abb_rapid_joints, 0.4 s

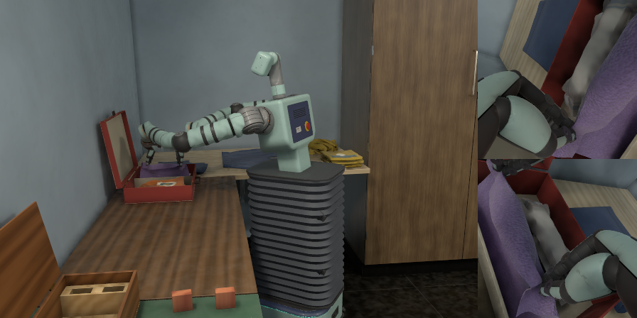R joints 102 1 -86 58 87 -92 139, 541 169 109, -2 19 -98, 92 -39 -10, 0, tips 13 33 105, 18 41 105, 4 41 106. L joints 68 46 -39 62 100 -76 -30, 677 255 119, 20 20 -96, -44 89 9, 0, tips 12 -27 103, 17 -35 103, 4 -36 104. Torso joints 206. Base. Camera -837 1815 625, 51 -83 -23, -85 -52 -3
T_ROB_R: MoveAbsJ [101.6,0.7,-85.8,58.1,87.5,-92.2,139.0], vmax, fine, tool0;
T_ROB_R: g_MoveTo 0.0;
T_ROB_R: Set_thumb [12.8,32.7,105.3];
T_ROB_R: Set_index [18.0,41.2,105.2];
T_ROB_R: Set_middle [4.4,41.3,105.8];
T_ROB_L: MoveAbsJ [67.6,46.4,-39.3,61.6,99.8,-76.3,-29.8], vmax, fine, tool0;
T_ROB_L: g_MoveTo 0.0;
T_ROB_L: Set_thumb [12.0,-27.2,103.0];
T_ROB_L: Set_index [17.3,-34.6,102.7];
T_ROB_L: Set_middle [4.0,-36.3,104.0];
Set_torso [205.8];
Set_base [0.0,0.0,0.0];

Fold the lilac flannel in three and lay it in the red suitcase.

T_ROB_R: MoveAbsJ [99.6,2.7,-88.5,60.0,82.9,-90.8,140.8], vmax, fine, tool0;
T_ROB_R: Set_thumb [15.2,56.5,94.6];
T_ROB_R: Set_index [16.1,26.5,98.2];
T_ROB_R: Set_middle [4.6,33.8,101.3];
T_ROB_L: MoveAbsJ [68.3,41.1,-38.1,54.5,99.2,-72.3,-36.1], vmax, fine, tool0;
T_ROB_L: Set_thumb [15.8,-51.2,92.6];
T_ROB_L: Set_index [14.6,-20.2,93.6];
T_ROB_L: Set_middle [4.3,-28.4,99.2];
